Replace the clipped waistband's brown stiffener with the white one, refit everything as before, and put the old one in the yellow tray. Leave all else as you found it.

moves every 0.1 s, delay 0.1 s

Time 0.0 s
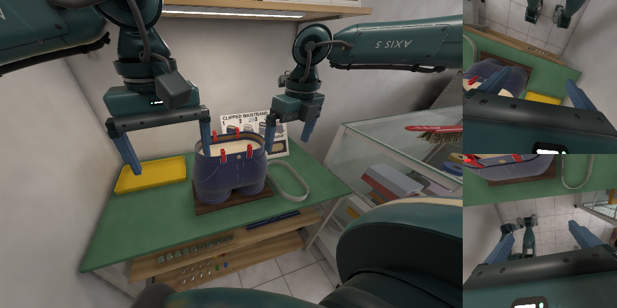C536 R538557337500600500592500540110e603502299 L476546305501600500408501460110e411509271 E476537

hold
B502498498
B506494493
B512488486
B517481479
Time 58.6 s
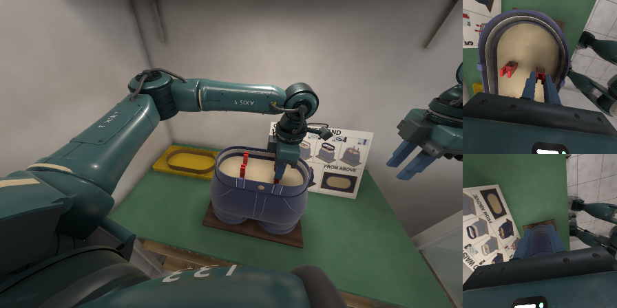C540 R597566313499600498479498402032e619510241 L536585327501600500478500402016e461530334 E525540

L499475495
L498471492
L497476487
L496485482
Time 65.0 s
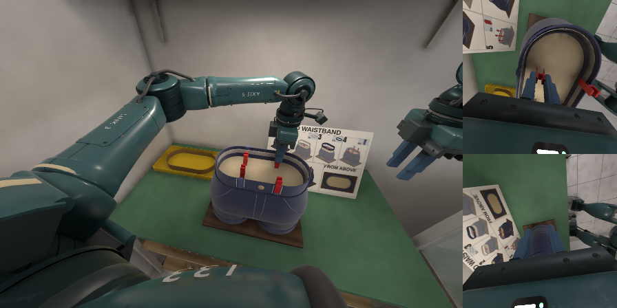C540 R597566313499600498479498402032e619510241 L540582343501600500478500402016e464530334 E525540

L503476513
L504485518
L504494519
L503499517
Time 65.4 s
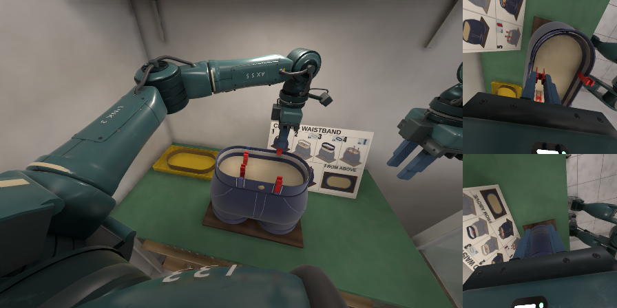C540 R597565313499600498479498402032e619510241 L541572349501600500478500402016e467525333 E525540

L502503510
L501503504
L500502500
hold
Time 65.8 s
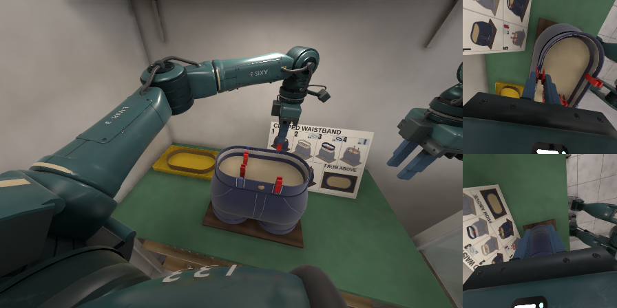C540 R597566313499600498479498402032e619510241 L542572353501600500478500403016e469526332 E525540

L500501500
hold
L500502500
L500508500
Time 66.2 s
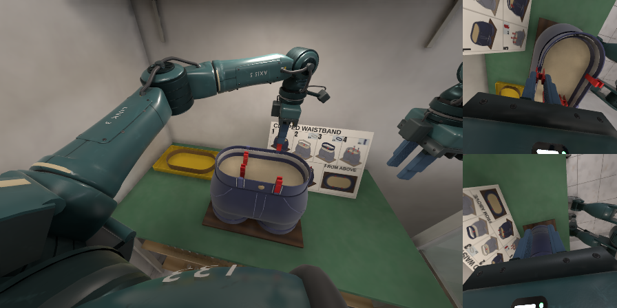C540 R597566313499600498479498402032e619510241 L542573353501600500478500402016e469526332 E525540

L500515500
L500518500
L500517500
L500517499
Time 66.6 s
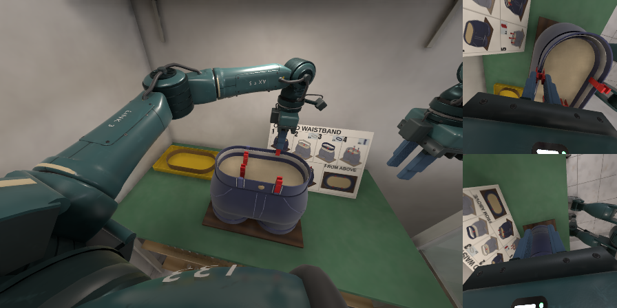C540 R597566313499600498479498402032e619510241 L542579353501600500478500402016e469529333 E525540

L500516499
L500514500
L500513500499500500500
L500507500
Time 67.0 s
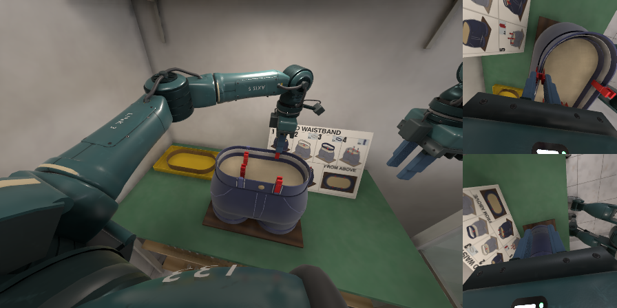C540 R597565313499600499479499402032e619510242 L542581353501600501478501402016e469530334 E525540

L500501500
L500500500
L500499500
hold
hold
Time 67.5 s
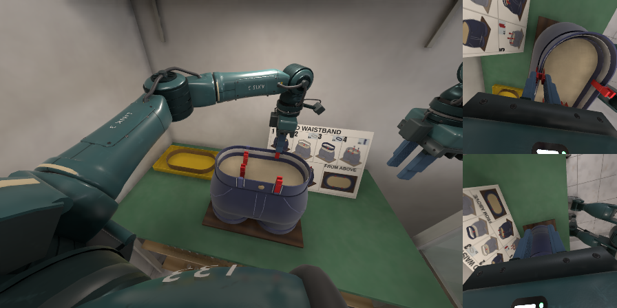C540 R597565313499600498479498402032e619510241 L542581353501600500478500402016e469530333 E525540

hold
hold
L500499500500500500516
hold
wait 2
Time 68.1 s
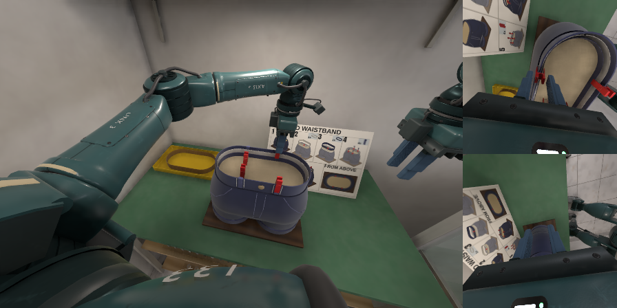C540 R597565313499600498479498402032e619510241 L542581353501600500478500402032e469530333 E525540

L500496500
L500489500
L496485499
L489487498
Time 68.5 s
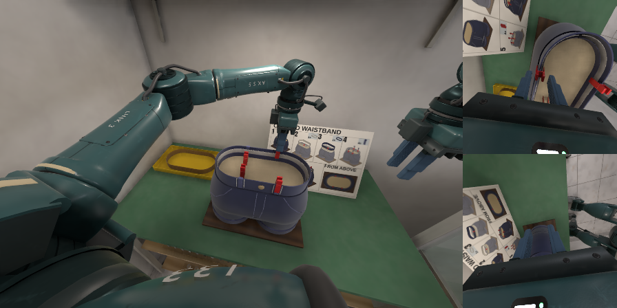C540 R597566313499600498479498402032e619510241 L542578353501600500478500403032e469529333 E525540

L478494497
L467502495
L458506493
L454508492
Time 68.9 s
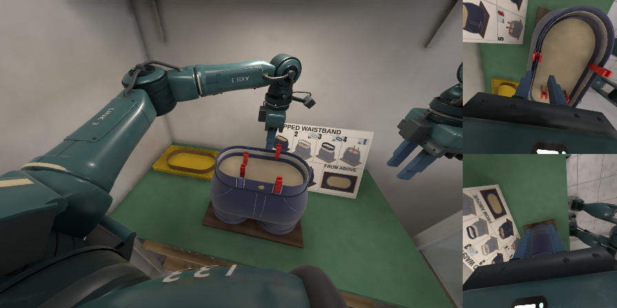C540 R597566313499600498479498402032e619510241 L533576351501600500478501402032e459528334 E525540

L459507492
L470505494
L483503497
hold
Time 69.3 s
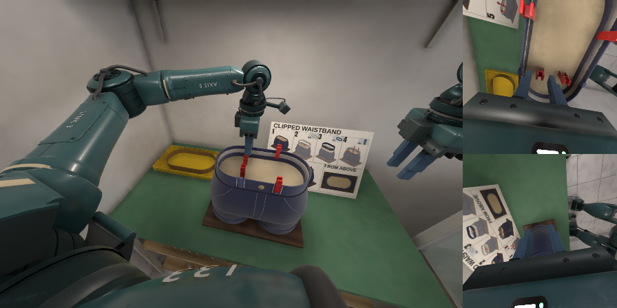C540 R597565313499600498479498402032e619510241 L516578348502600500478501402032e441530334 E525540

L499501500
hold
hold
L499506500
L499511500
